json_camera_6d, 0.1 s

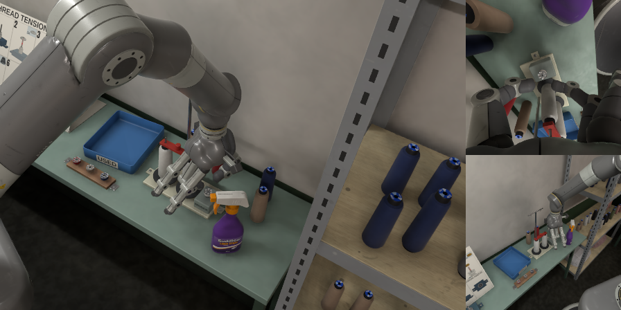R -60 69 1143, -9 69 72, -82 36 -45, 28, tips 0 -27 158, 30 124 157, 0 24 160, -30 125 157. Camera 1642, 10 -70 -70
{"arm": {"position": [-0.060, 0.069, 1.143], "rotation": [0.568, 0.627, -0.533, -0.817, 0.357, -0.452], "gripper": 0.028, "thumb": [0.000, -0.027, 0.158], "index": [0.030, 0.124, 0.157], "middle": [0.000, 0.024, 0.160], "ring": [-0.030, 0.125, 0.157]}}

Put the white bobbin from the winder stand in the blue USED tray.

{"arm": {"position": [-0.061, 0.075, 1.149], "rotation": [0.568, 0.627, -0.533, -0.818, 0.357, -0.452], "gripper": 0.027, "thumb": [0.000, -0.026, 0.158], "index": [0.030, 0.125, 0.157], "middle": [0.000, 0.024, 0.160], "ring": [-0.030, 0.125, 0.157]}}
